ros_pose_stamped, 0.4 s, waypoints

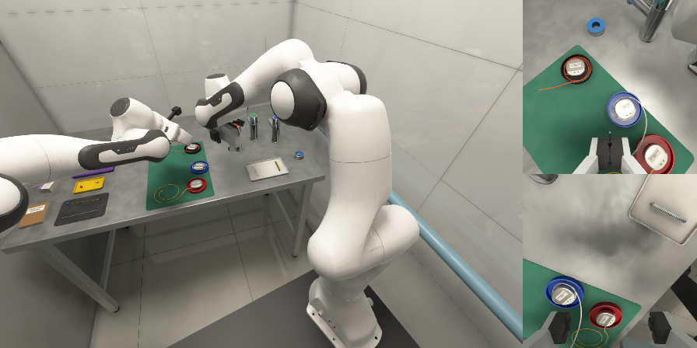R 708 -265 148, 0 0 -100, -95 -31 0, 69. L 779 -95 184, 38 -50 -78, -80 -60 -1, 1. Camera -90 -37 719, 66 -33 -67, -45 -89 0
right_pose: {position: {x: 0.7081, y: -0.2653, z: 0.1476}, orientation: {x: 0.808, y: -0.589, z: -0.002, w: 0.001}}
right_gripper: {position: 0.0694}
left_pose: {position: {x: 0.7791, y: -0.0953, z: 0.1840}, orientation: {x: 0.842, y: -0.423, z: 0.300, w: 0.147}}
left_gripper: {position: 0.0011}

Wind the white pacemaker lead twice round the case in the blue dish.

right_pose: {position: {x: 0.7081, y: -0.2655, z: 0.1475}, orientation: {x: 0.808, y: -0.589, z: -0.002, w: 0.001}}
left_pose: {position: {x: 0.7742, y: -0.1035, z: 0.2089}, orientation: {x: 0.829, y: -0.423, z: 0.326, w: 0.166}}
left_gripper: {position: 0.0000}
